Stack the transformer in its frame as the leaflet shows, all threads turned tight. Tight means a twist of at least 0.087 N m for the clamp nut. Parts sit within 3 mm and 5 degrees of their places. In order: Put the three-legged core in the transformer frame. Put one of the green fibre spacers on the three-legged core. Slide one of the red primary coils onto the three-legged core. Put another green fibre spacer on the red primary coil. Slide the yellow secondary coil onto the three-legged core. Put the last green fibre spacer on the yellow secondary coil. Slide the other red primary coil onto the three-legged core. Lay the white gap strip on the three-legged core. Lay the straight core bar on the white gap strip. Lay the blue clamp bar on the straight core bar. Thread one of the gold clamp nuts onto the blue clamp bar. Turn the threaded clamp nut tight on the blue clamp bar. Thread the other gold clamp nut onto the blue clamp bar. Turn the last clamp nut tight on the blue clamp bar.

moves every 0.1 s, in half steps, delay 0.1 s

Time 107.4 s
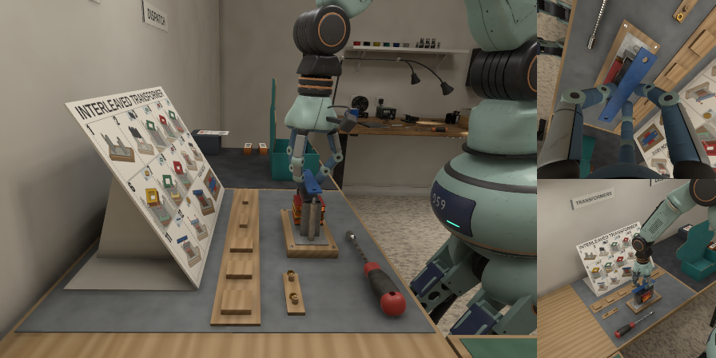C518 R519547398497600499400497496027t500476646i517511649m483511649e575419418

hold
hold
hold
R500500500500500502500
R500500500501500504500
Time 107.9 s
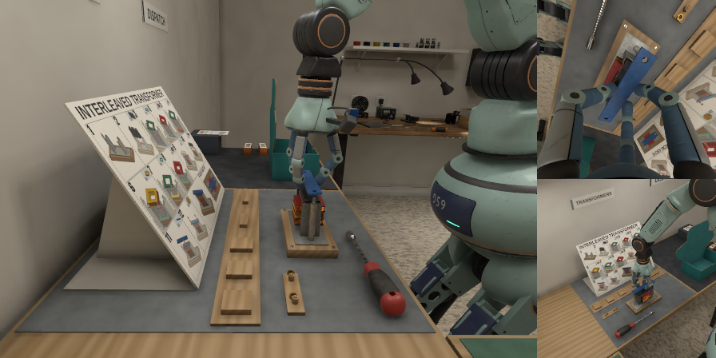C518 R519547398497600499400497496027t500476646i517511649m483511649e575419418

R502500500501500504500
R502500499501500506500
R502502500501502506500
R502502500501502506500
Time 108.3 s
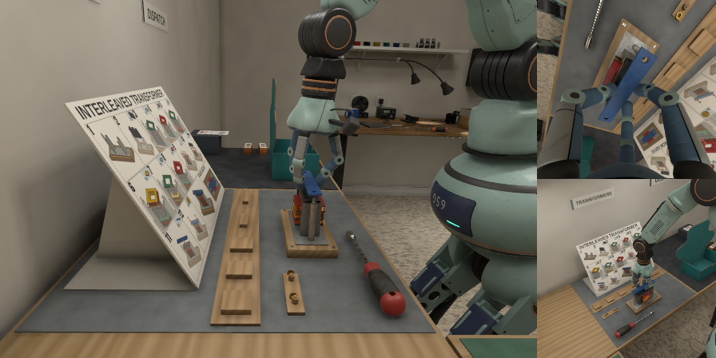C518 R519548398492600500400492497027t500476646i517511649m483511649e577418418

R502502500501500504500
R502500499501500504500
R502500500499500506500
R502502500499500506500
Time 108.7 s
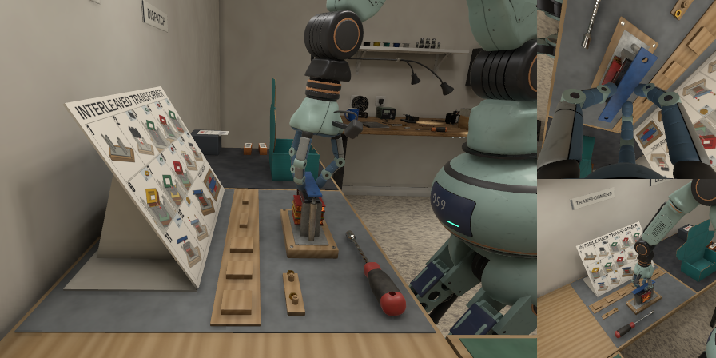C518 R519548398489599500401489497027t500476646i517511649m483511649e577418417

R502506500
R500508500
R498512500
R500512500
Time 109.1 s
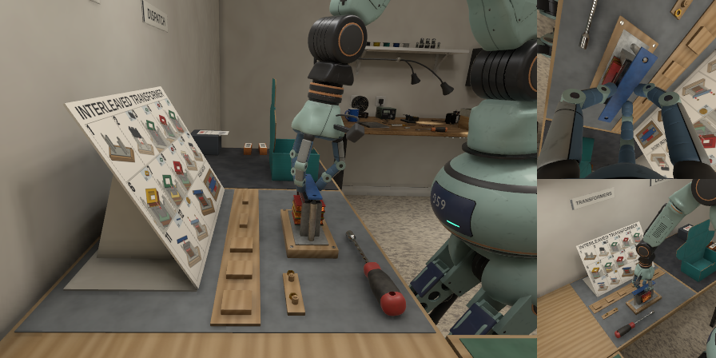C518 R519550398487599500401487497027t500476646i517511649m483511649e577418417

R500508500
hold
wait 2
Rt500493499i504503500m496503500
Rt500495498i504502499m496502499
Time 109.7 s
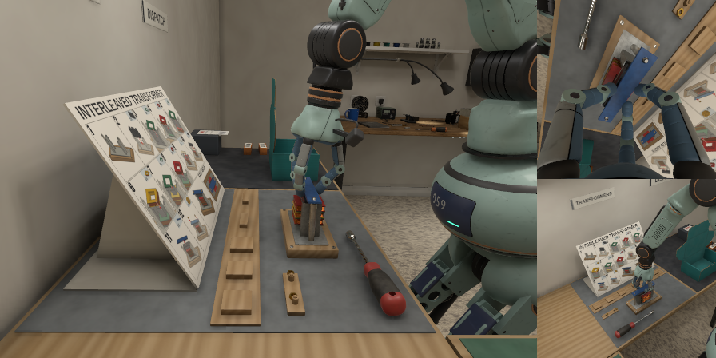C518 R519551398487599500401487497027t500476646i517511649m483511649e576419417

Rt500495498
Rt500491500i504502499m496502499
Rt500493502i504502499m496501499
Rt500496502i504501499
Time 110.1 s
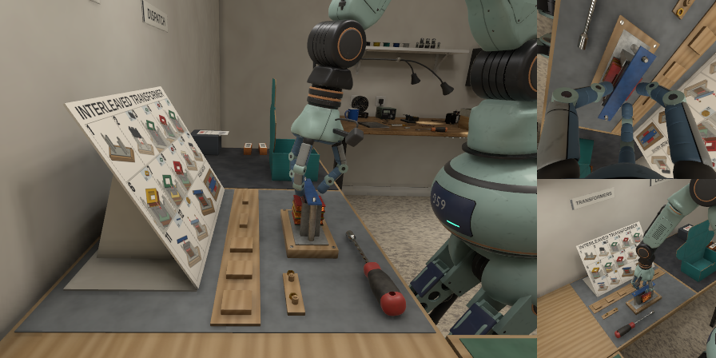C518 R519551398487599500401487497040t500466645i521514648m479514648e576419417

hold
Rm498500499
hold
hold
R500486500
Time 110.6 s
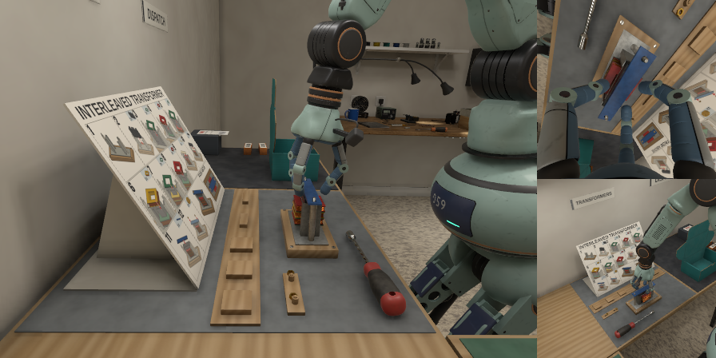C518 R519551398487599500401487497045t500464646i524514647m476514647e576419417

R500474500
R500480500
R500492500
hold
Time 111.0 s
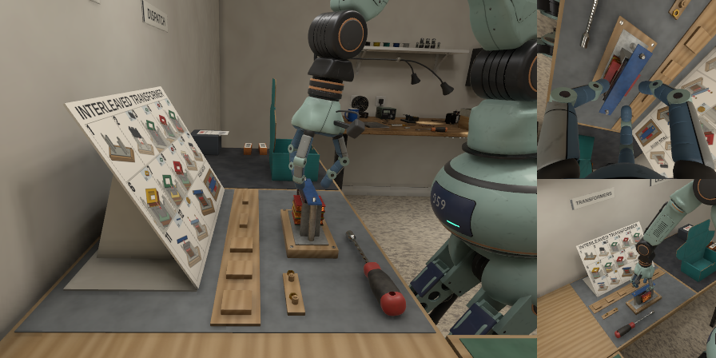C518 R519547398487599500401487497046t500464646i524514647m475514647e578417418

hold
R496496483502492500500t500497496i508505494m492505495
R492490465502484499500t500501492i503502485m497502486
R490492456502474499500t500505487
